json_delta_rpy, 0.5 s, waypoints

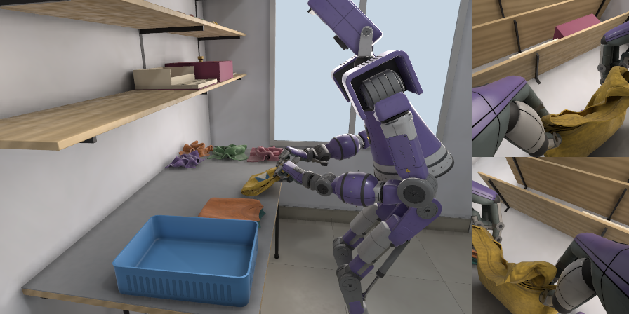R 375 -138 85, 72 37 -59, 52 27 81, 0, tips 15 36 124, 16 55 126, 7 45 62, -10 44 55. L 376 -5 84, 73 -36 -58, -52 27 -81, 0, tips 16 -37 123, 16 -56 125, 6 -45 63, -10 -43 56. Base. Camera 287 1167 569, 21 -93 -32, -98 -21 -3

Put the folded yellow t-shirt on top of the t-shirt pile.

{"right": {"position": {"x": 133.4, "y": 0.6, "z": 144.6}, "rotation": {"roll": -6.2, "pitch": 12.7, "yaw": -0.6}, "thumb": {"thumb_x": 1.9, "thumb_y": 19.2, "thumb_z": -7.1}, "index": {"index_x": 3.7, "index_y": -20.5, "index_z": -9.0}, "middle": {"middle_x": 0.0, "middle_y": 0.0, "middle_z": -0.2}, "ring": {"ring_x": 0.0, "ring_y": 0.1, "ring_z": 0.0}}, "left": {"position": {"x": 132.6, "y": -1.1, "z": 145.3}, "rotation": {"roll": 6.4, "pitch": 12.6, "yaw": 0.8}, "thumb": {"thumb_x": 1.0, "thumb_y": -17.4, "thumb_z": -6.6}, "index": {"index_x": 2.8, "index_y": 18.7, "index_z": -8.1}, "middle": {"middle_x": 0.0, "middle_y": 0.0, "middle_z": -0.2}, "ring": {"ring_x": 0.0, "ring_y": 0.5, "ring_z": 0.1}}}
